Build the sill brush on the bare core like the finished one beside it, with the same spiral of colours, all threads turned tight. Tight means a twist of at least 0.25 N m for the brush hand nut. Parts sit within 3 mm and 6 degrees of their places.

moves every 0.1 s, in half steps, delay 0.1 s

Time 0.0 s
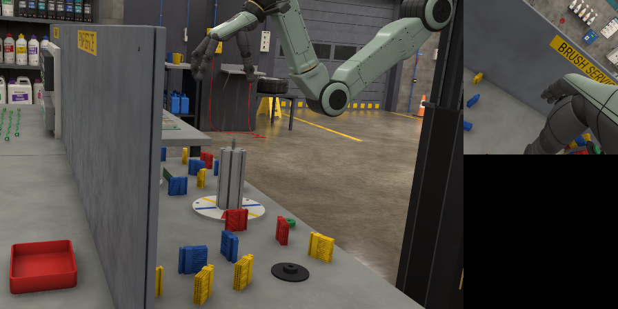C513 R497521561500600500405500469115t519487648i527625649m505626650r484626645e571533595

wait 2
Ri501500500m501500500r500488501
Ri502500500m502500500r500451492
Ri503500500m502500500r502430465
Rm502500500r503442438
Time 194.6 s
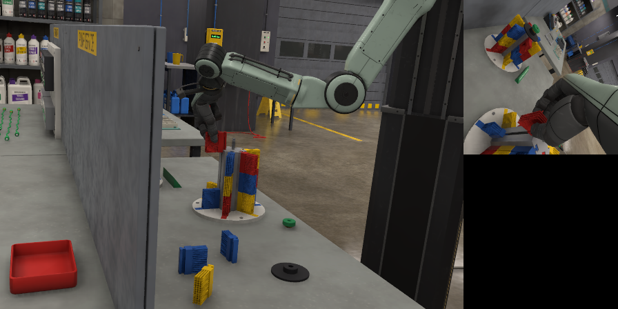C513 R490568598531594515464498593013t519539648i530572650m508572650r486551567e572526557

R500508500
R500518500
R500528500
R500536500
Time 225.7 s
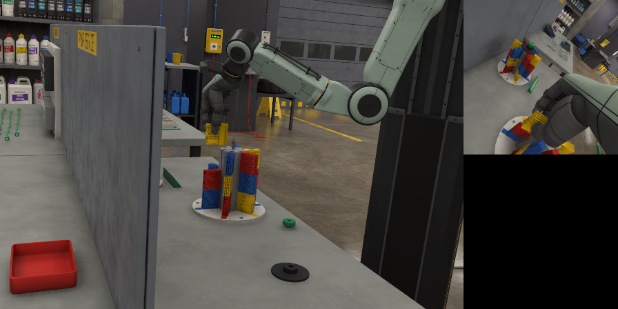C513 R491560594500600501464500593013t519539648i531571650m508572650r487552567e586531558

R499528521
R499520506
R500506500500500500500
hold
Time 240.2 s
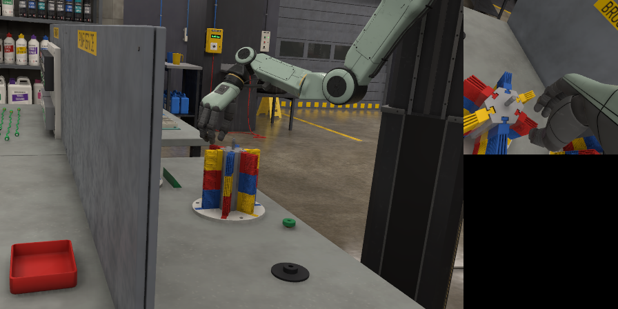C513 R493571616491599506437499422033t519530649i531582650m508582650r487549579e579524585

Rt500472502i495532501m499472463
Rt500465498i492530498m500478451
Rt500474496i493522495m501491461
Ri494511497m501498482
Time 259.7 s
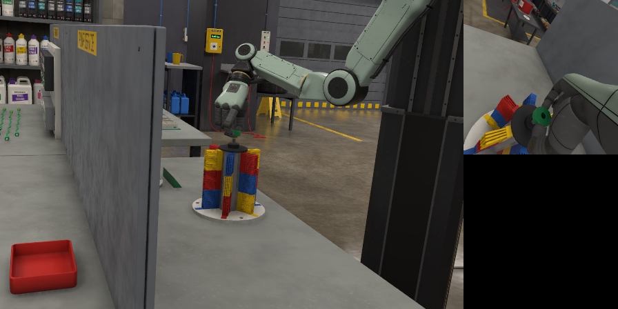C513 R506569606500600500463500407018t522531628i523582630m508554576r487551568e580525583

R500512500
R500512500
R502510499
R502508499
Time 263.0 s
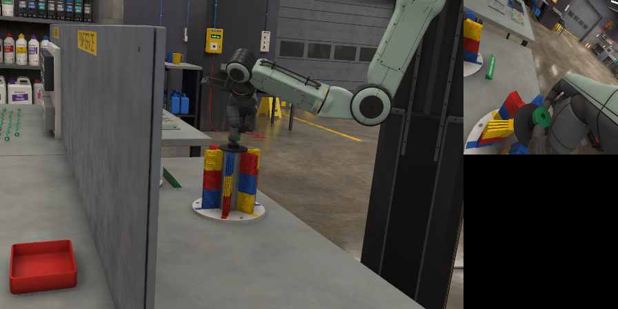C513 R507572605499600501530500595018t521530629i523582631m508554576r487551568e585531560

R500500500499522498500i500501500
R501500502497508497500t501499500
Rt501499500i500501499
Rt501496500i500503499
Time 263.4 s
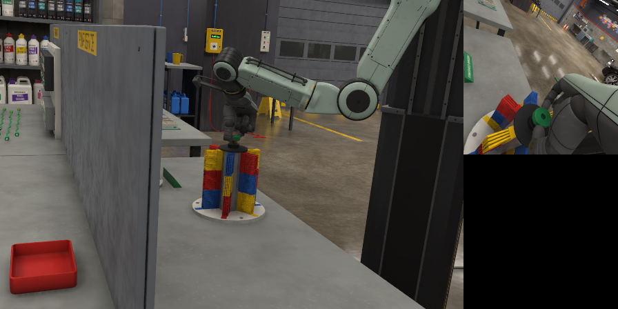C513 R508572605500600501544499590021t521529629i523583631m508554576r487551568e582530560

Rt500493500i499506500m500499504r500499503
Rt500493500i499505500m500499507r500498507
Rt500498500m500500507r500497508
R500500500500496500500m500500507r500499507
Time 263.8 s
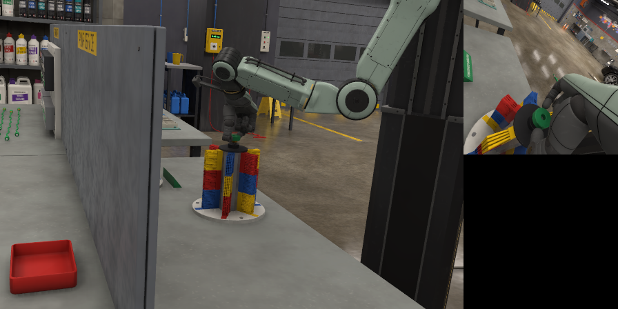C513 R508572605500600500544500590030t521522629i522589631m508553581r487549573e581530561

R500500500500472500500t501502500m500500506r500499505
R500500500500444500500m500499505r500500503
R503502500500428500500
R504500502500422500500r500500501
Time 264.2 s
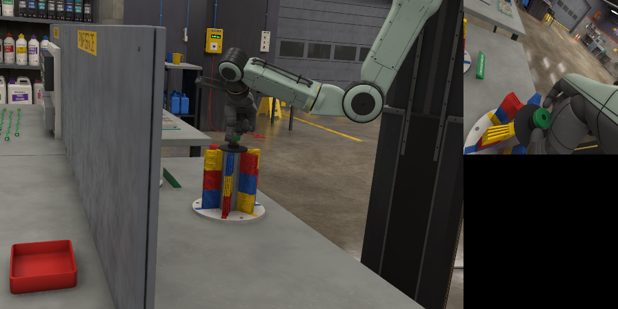C513 R507572605501600500517500599028t522523629i522589631m508552588r487548579e591533559

R501500502500422503500
R500500503500426503500
R498500501501430502500
R500500500501434502500
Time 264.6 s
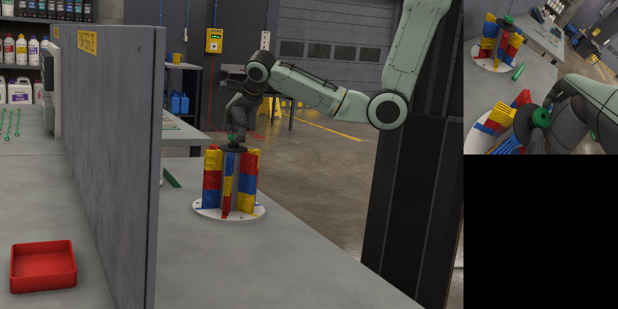C513 R508572606501600500460500592028t522523629i522589631m508552589r487548580e605535558

R500500500500436503500
R500498503498440501500
R500500503500442500500m500500501
R498500501500444503500
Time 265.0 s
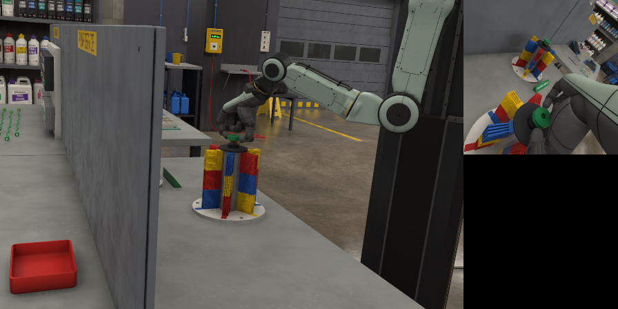C513 R507572606501600500422500563028t522523629i522589631m508552589r487548580e610536557

R498500501498446501500
R498500501500444500500
R498500501500442500500
R500500500500440500500
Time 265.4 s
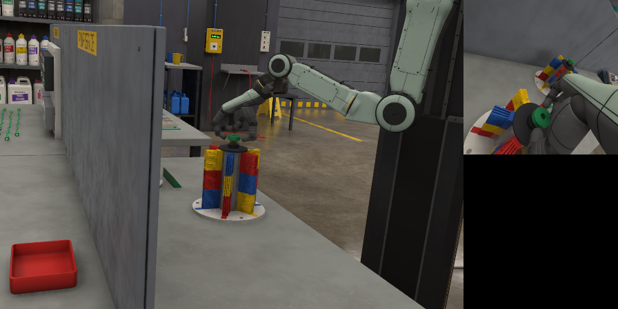C513 R507572606500600501403500525028t522523629i522589631m508552590r487548580e608535560

R500500500500436500500
R498500501499434498500
R497500500499428498500
R497500500499424498500
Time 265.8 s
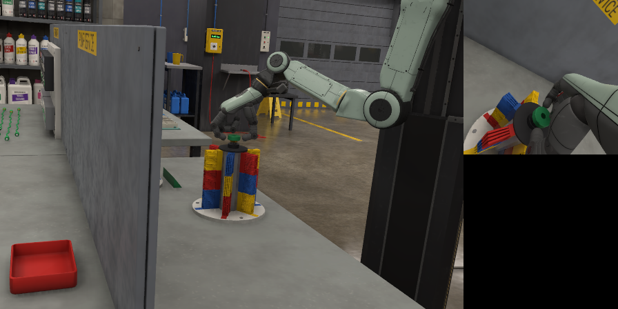C513 R507572606500600501402500482028t522523629i522589631m508552590r487548580e602534565

R497500500499420498500
R499500498499416498500
R499500498499414498500
R499500498499416498500t500502500i500498500
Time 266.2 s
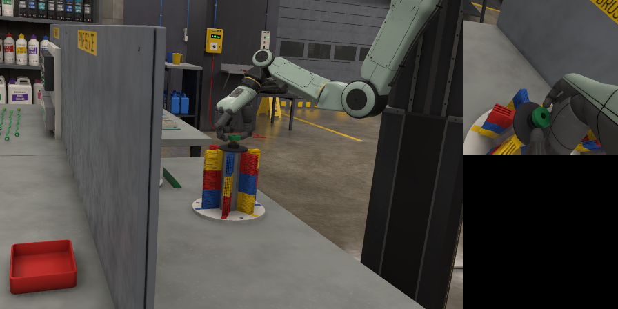C513 R506572606499600501436500423028t522523629i522589631m508552590r487548580e586528580

R499500498499434498500t500506500i501494500
R500500497500454497500t500509500i501491500
R502498499500476497500t500511500i501490500
Rt500499499i500500499
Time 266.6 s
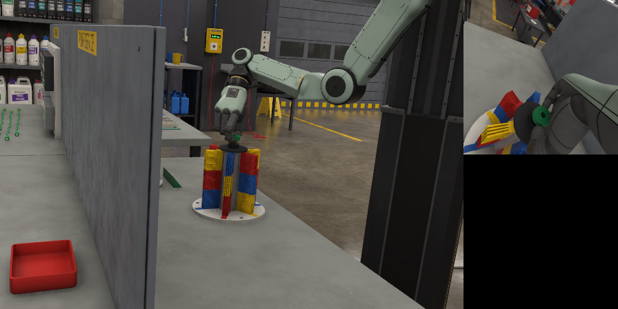C513 R506572606499600500475500403018t522530629i523583631m508552590r487548580e577523585

Rt500499498i500497497m500500498r500500498
Rt500503497i501494496m500499496r500500496
R500500500500506500500t500506498i501492497
R501500502500530500500t501507498i502491497m500500496r500500496
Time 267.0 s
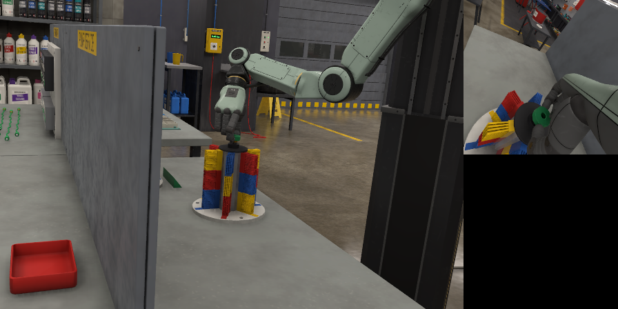C513 R506572605500600500476500403017t522530628i523582630m508551587r487548577e577523585

R501498502500556500500t501507499i501491498m500500496r500500497
R503500503501574502500m500500496r500500497
R503500503501584502500t501507498m500500496r500501497
R503500503500586500500m500500496r500501497
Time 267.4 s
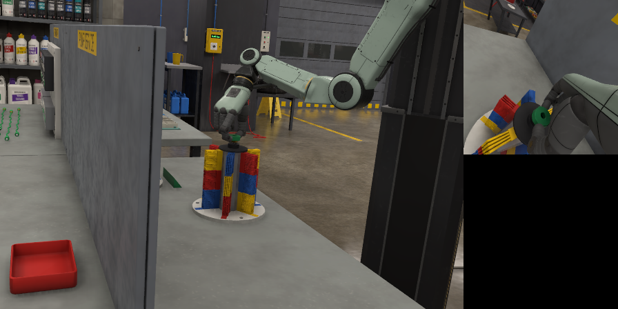C513 R506572606500600501436501423016t522531628i523581630m508551582r487548573e589529577

R504502502498584501500
R503500500501580502500m500501497r500501497
R503500500501574502500
R503500500501570502500
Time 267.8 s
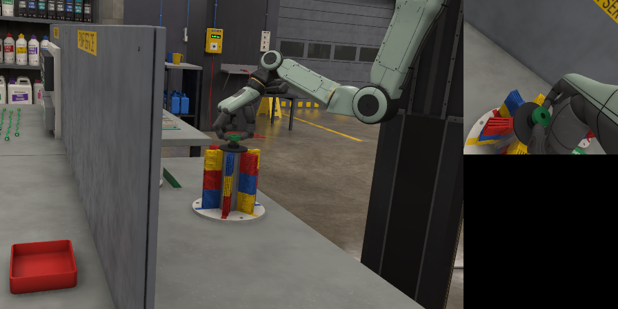C513 R507572606501600500405501469016t523531628i523581630m508552578r487550570e599533568

R502500499501566502500m500502498r500502499
R502502499501562502500
R502500499500560500500
R500500500500558500500
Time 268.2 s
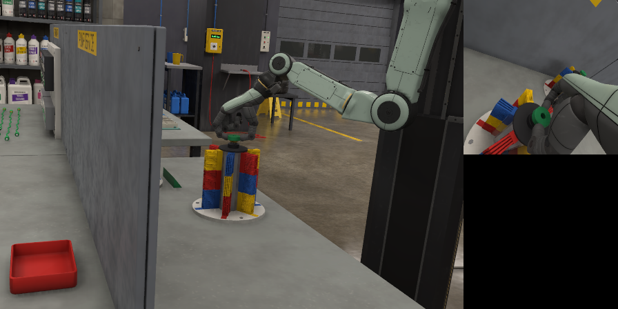C513 R507572606500600500403500525018t523531628i523581630m508554576r487552568e609536559

R500502500500556500500
R502500499502556499500
R500500500502556499500
R500502500500558500500
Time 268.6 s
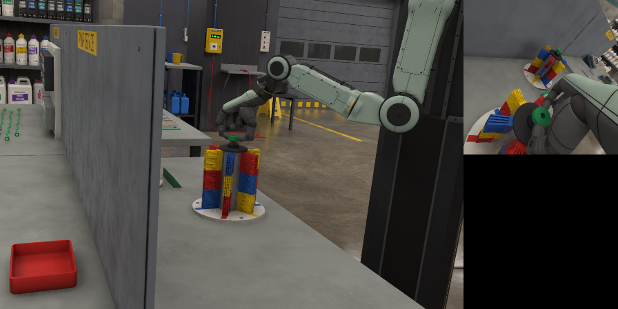C513 R508572606500600500420500559018t523531628i523581631m508554575r487552568e611536557

R499502498500560500500
R499502498500564500500
R499502498499566498500
R499502498499572498500
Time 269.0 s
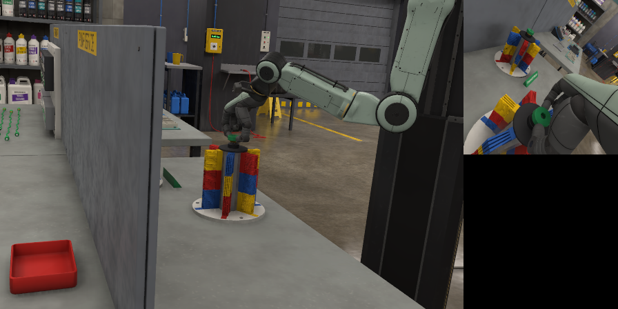C513 R508572606499600500460499592018t522531628i523581631m508554575r487552568e604535558

R499502498499576498500
R499502498499578498500
R497502500497578497500t500505498i501493497
R497500500497564497500t500502499i500498499
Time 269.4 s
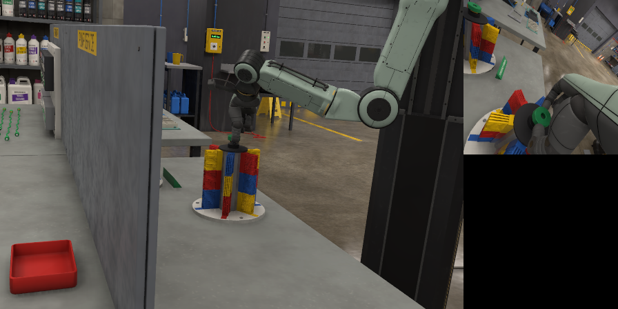C513 R508572605498600501517500599018t522531628i523581631m508554575r487552568e588532559

R498500501500544497500t500499500i500501500
R498500501499524498500t501499500
Rt501499500
R501502502t501499500i500501500
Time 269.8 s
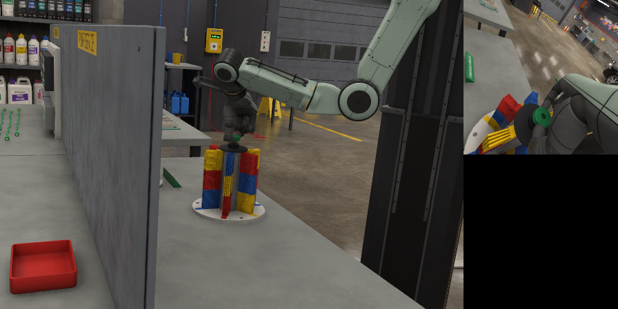C513 R507572605499600501544499590020t521530629i523583631m508554575r487552568e582530560

Rt501496501i500503500
R500502500499500498500t500493500i499507500m500499504r500499503
R500500500t500492500i499505500m500498508r500499506
Rt500497500m500498509r500499506
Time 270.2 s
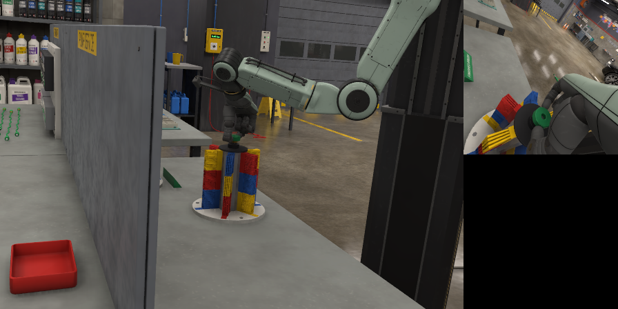C513 R507572605500600500544500590027t522524629i522588631m508553578r487551570e582530560

R500500500500494500500t500501500m500499508r500499506
R500500500500472500500m500500506r500498505
R501500502500446500500r500498505
R503500500500430500500
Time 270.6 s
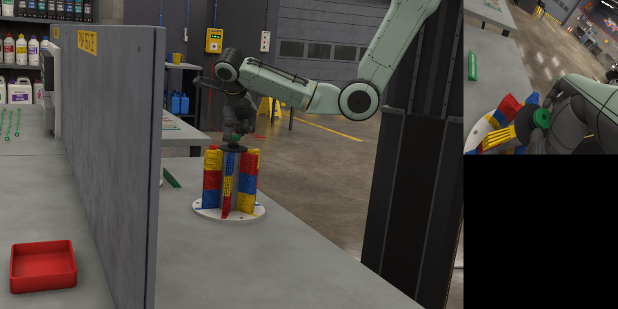C513 R507572605500600500530500595028t522523629i522589631m508552588r487549577e588532559

R503500500500422500500
R501500502500422500500
R500500503501424502500m500500501
R500500503500428503500
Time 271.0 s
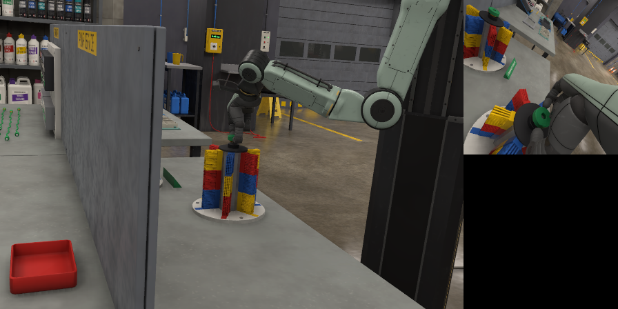C513 R508572605501600500473500596028t522524629i522589631m508552589r487548580e603535558

R501500502500434503500
R500500500500438503500
R498500501500440500500
R498500501500442500500
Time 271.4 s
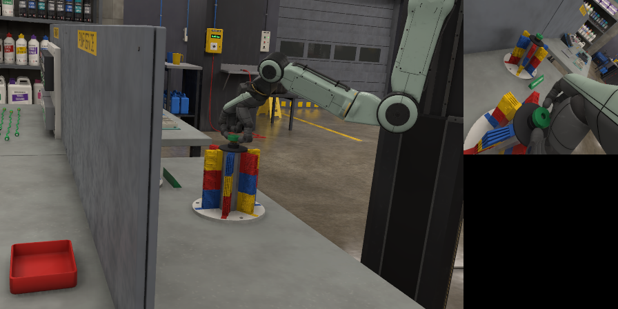C513 R507572606500600500430500571028t522524629i522589631m508552590r487548580e610536557

R498500501500444503500
R498500501498446501500
R498500501500444500500
R498498501500442500500
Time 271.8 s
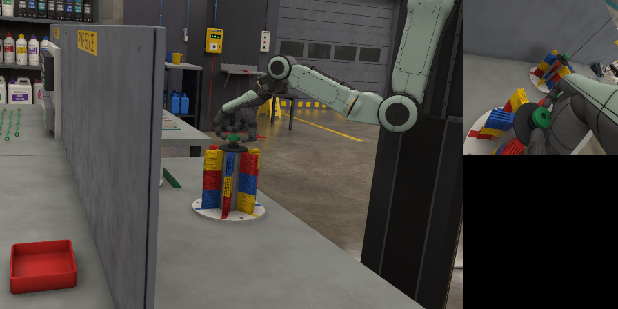C513 R507572606500600500406500535028t522524629i522589631m508552590r487548580e609536559

R498500501498440501500
R498500501498436501500
R500500500500434500500
R500500500499428498500
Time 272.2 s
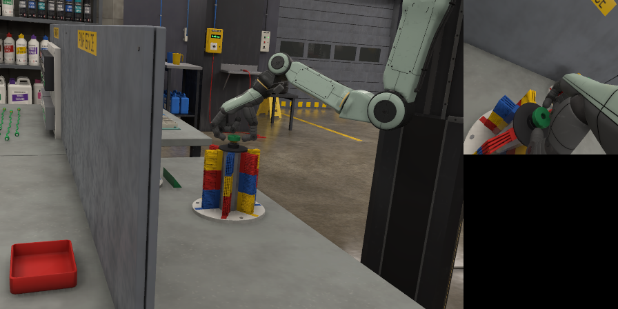C513 R507572606499600500400499495028t522524629i522589631m508552590r487548580e605535563

R497500500499424498500
R497500500499420498500
R499500498500416497500
R499500498500414497500
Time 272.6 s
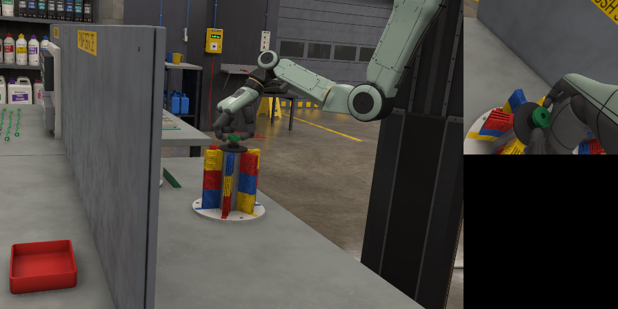C513 R506572606499600500424500435028t522524629i522589631m508552590r487548580e590530577

R499500498499418498500t500502500i500498500
R499500498499434498500t501506500i501494500
R499498498500454497500t500509500i501491500
R502498499502476499500t500510500i501490500
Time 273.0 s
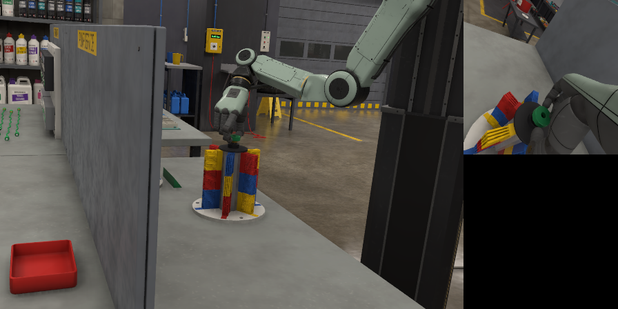C513 R506572606499600500470500405022t522527629i522585631m508552590r487548580e577523585

Rt500504500i500499499
Rt500499499i501497498m500500498r500500499
R502502499499500498500t501502497i501493496m500499496r500500496
Rt501505497i501491496
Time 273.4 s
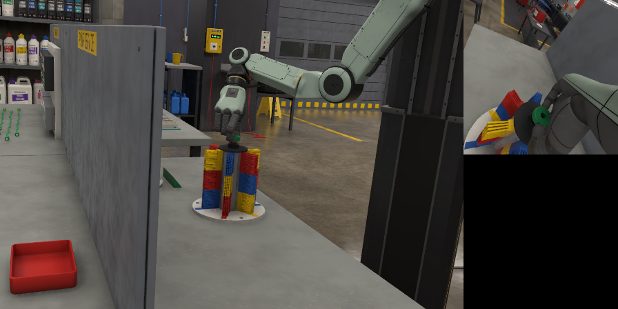C513 R506572606500600500476500403018t522530629i523583631m508552589r487548579e577523585

Rm500500496r500500496
R501498502500506500500t501508498i502490497m500500496r500500497
R501498502500530500500m500500496r500500497
R503498503501558502500m500500496r500500497
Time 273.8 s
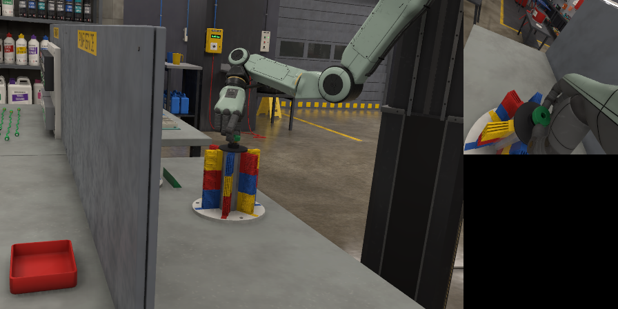C513 R506572605500600500472500404017t522531628i523581630m508552583r487548574e579524584

R504500502501576502500i501491497m500500496r500501497
R504500502500584500500
R504500502498586501500m500501497r500501497
R503500500500586503500
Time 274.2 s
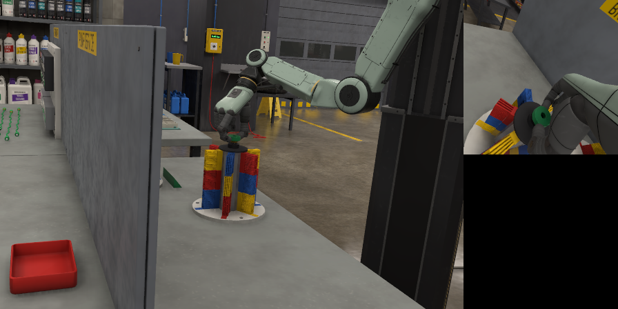C513 R506572606501600500430501429016t522531628i523581630m508552579r487549571e589529577

R503500500501582502500
R503500500501576502500m500502498r500502499
R502500499501572502500
R502500499501568502500
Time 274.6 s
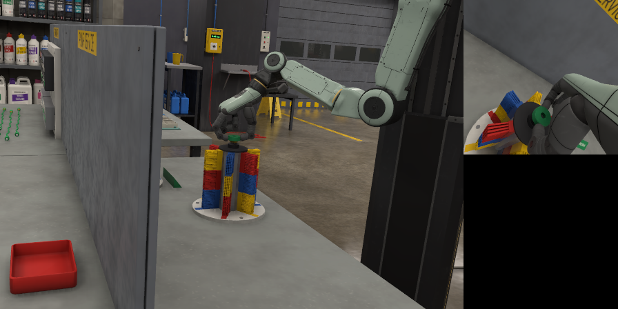C513 R507573606500600500401500490017t522531628i523581630m508554576r487551568e604535563

R502500499501564502500
R502500499501560502500
R502500499502558499500
R502500499502558499500
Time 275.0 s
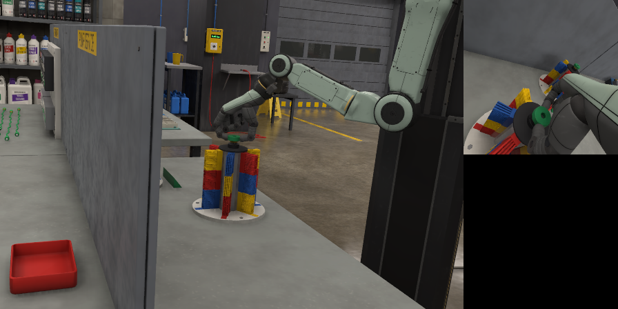C513 R507572606500600500405500531018t522531628i523581630m508555575r487552568e609536559

R499500498501558502500
R499500498501556502500
R499500498500558500500
R499500498502562499500
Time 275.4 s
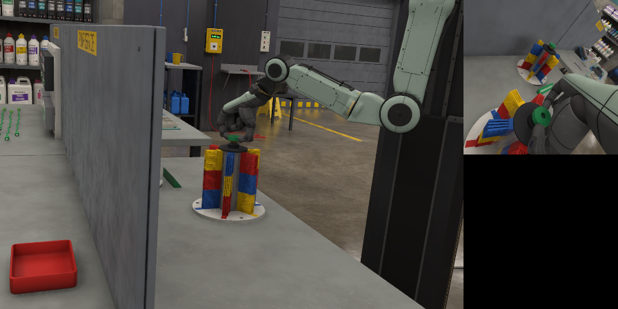C513 R508573606499600500431500572018t522531628i523581630m508555575r487552568e609536557

R499500498502566499500
R499500498500568500500
R499500498499572498500
R499500498500578497500
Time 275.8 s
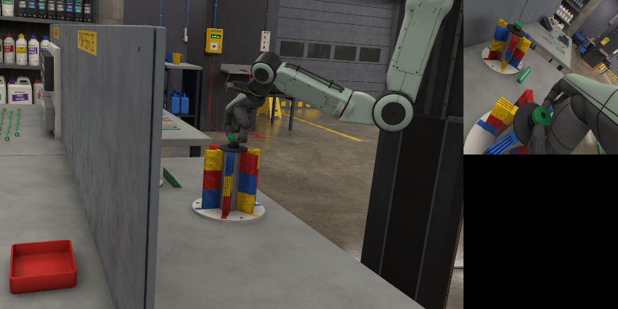C513 R508573605499600500475500597018t522531628i523581630m508555575r487552568e600535558

R497500500500582497500
R497500500499580498500t501505498i501493498
R497500500499564498500t500502499i500498499
R498500501499544498500t500499500i500501500
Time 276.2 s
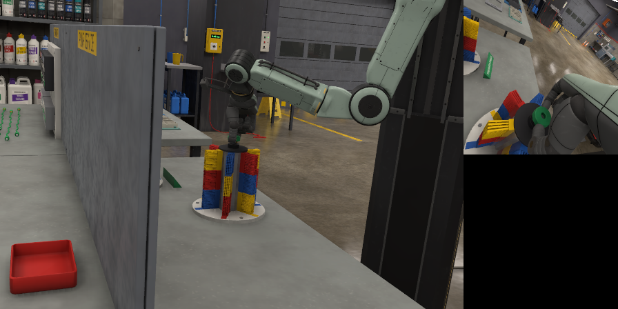C513 R508573605499600500527500596018t522531628i523581630m508555575r487552568e587532559

R498500501499524498500
Rt501499500
Rt501499500i500501500
Rt501496501i500503500
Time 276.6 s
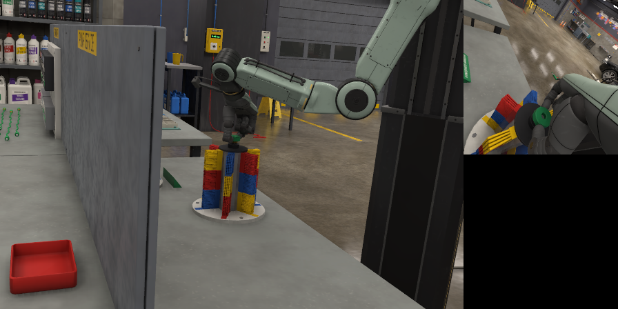C513 R508573605499600501547500588020t521529629i523583631m508555575r487552568e581529561

Rt500493500i499507500m500499504r500499503
Rt500493500i499505500m500499507r500497507
Rt500498500m500500507r500497508
R500500500500494500500t500501500m500500507r500499507
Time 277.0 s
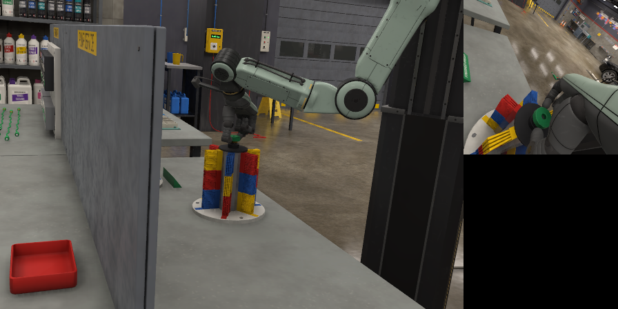C513 R507573605500600500547500588030t522522629i522589631m508553581r487549573e581529561

R500500500500470500500m500499506r500500505
R503500500500446500500m500499505
R504498502500430500500m500499503
R501498502500420500500
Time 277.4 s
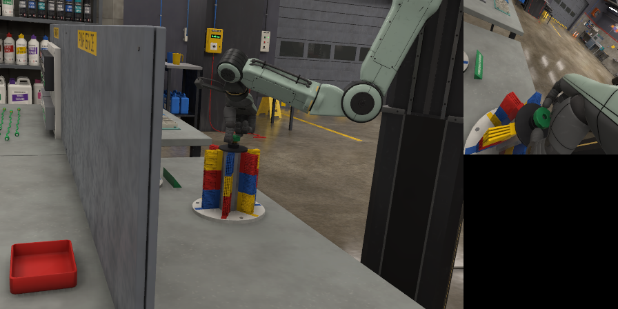C513 R507573605500600500520500598028t522524629i522589631m508553588r487549579e591533559

R501500502500420500500
R501500502501424502500
R498500501501428502500m500500501
R500500503500432503500
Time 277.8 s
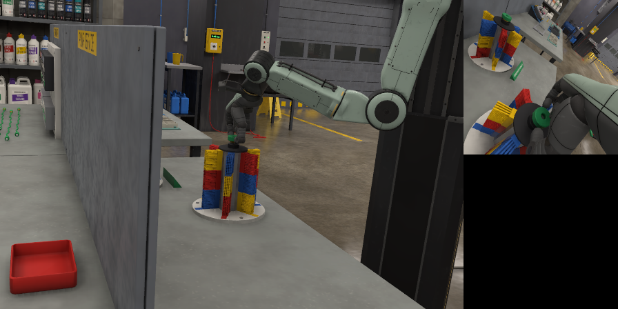C513 R508572606501600500468500595028t522524629i522589631m508552589r487549579e602535558

R500500503500436503500
R500500500500440503500
R500500500500442500500
R498500501500444500500
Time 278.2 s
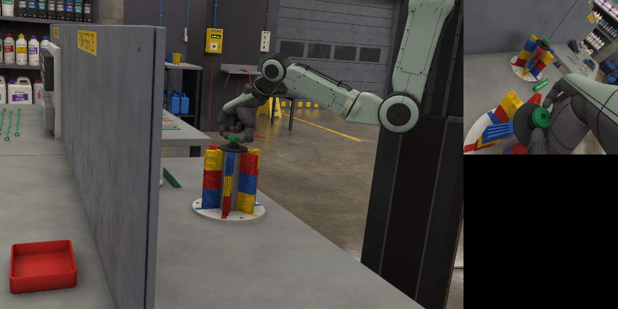C513 R507572606500600500427500568028t522524629i522589631m508552590r487549579e610536557

R498500501498444501500
R498500501498444501500
R498500501500442500500
R498500501500440500500
